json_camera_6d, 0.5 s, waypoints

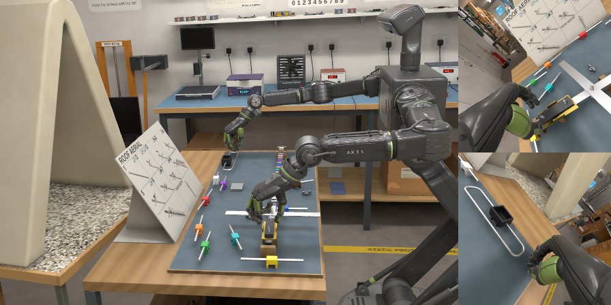R 25 -20 2130, 5 95 30, -97 11 -20, 4, tips 15 37 124, 24 53 126, 6 58 125, -10 40 62, -21 39 57. L 104 175 1280, 4 94 34, 99 1 -15, 32, tips 15 -24 124, 24 -70 125, 6 -71 125, -10 -40 66, -21 -39 60. Base. Camera 683, -5 -95 -31
{"right": {"position": [0.025, -0.020, 2.130], "rotation": [0.228, 0.286, -0.931, -0.973, 0.114, -0.203], "gripper": 0.004, "thumb": [0.015, 0.037, 0.124], "index": [0.024, 0.053, 0.126], "middle": [0.006, 0.058, 0.125], "ring": [-0.010, 0.040, 0.062], "little": [-0.021, 0.039, 0.057]}, "left": {"position": [0.104, 0.175, 1.280], "rotation": [0.144, -0.339, 0.930, 0.989, 0.007, -0.150], "gripper": 0.032, "thumb": [0.015, -0.024, 0.124], "index": [0.024, -0.070, 0.125], "middle": [0.006, -0.071, 0.125], "ring": [-0.010, -0.040, 0.066], "little": [-0.021, -0.039, 0.060]}, "base": [0.000, 0.000, 0.000]}

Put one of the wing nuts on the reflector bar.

{"right": {"position": [0.023, -0.065, 2.116], "rotation": [0.226, 0.285, -0.931, -0.973, 0.115, -0.201], "gripper": 0.000, "thumb": [0.016, 0.047, 0.122], "index": [0.023, 0.049, 0.124], "middle": [0.006, 0.053, 0.123], "ring": [-0.010, 0.040, 0.058], "little": [-0.021, 0.040, 0.053]}, "left": {"position": [0.105, 0.172, 1.279], "rotation": [0.144, -0.339, 0.930, 0.989, 0.006, -0.151], "gripper": 0.032, "thumb": [0.014, -0.024, 0.124], "index": [0.024, -0.070, 0.125], "middle": [0.006, -0.071, 0.125], "ring": [-0.010, -0.040, 0.065], "little": [-0.021, -0.039, 0.060]}, "base": [0.000, 0.000, 0.000]}
